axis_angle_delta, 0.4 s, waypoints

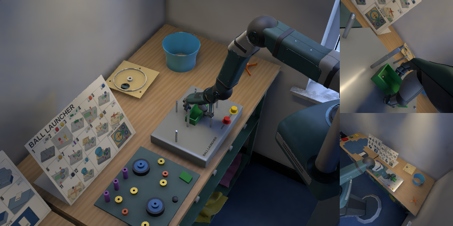R 582 244 916, 11 -14 -98, 79 62 0, 62, tips 15 8 124, 24 85 125, 7 85 125. Base. Camera -530 785 2249, 63 -24 -74, -35 -94 0

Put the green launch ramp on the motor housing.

position: -2.0 0.7 7.8; rotation: 0.13 0.11 0.99 1.2; gripper: 6.1; thumb: 0.0 0.1 0.0; index: 0.0 0.0 0.0; middle: 0.0 0.0 0.0
